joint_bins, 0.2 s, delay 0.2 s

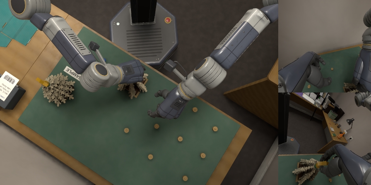R joints 37 58 -81 74 92 -80 -77, 463 -94 261, 0 -1 -100, -31 95 -1, 13, tips 14 29 124, 24 54 126, 6 62 125, -10 40 66, -21 39 60. L joints 25 71 -89 70 84 -40 20, 589 -24 326, -16 -40 -90, -89 46 -4, 30, tips 15 -16 125, 15 -78 126, 6 -44 74, -10 -40 66, -21 -39 60. Torso joints 823. Base. Camera 651 -78 1173, -12 1 -99, 7 100 0

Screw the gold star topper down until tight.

150 111 115 164 62 150 227 0 130 141 122 127 122 124 127 121 124 129 128 126 128 128 127 128 128 128 128 128 128 128 81 128 128 128 128 128 128 128 128 128 128 128 128 128 128 128 128 128 128 128
